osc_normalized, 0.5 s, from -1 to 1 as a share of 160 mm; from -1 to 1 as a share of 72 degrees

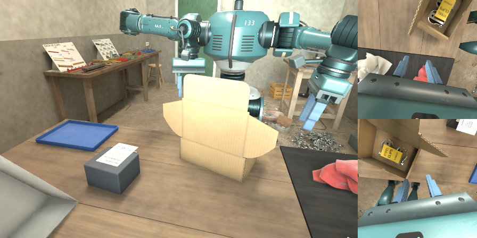R 436 -101 223, 8 2 -100, 42 -91 1, 44. L 558 254 226, -2 -19 -98, -100 -1 2, 44. Base. Camera 1124 121 442, -86 -32 -40, -35 94 1

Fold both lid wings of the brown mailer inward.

[0.331, -0.262, 0.101, 0.076, -0.033, 0.548, 0.20, 0.159, -0.212, -0.107, -0.259, 0.030, -0.129, 0.20, 0.000, 0.000, 0.000]
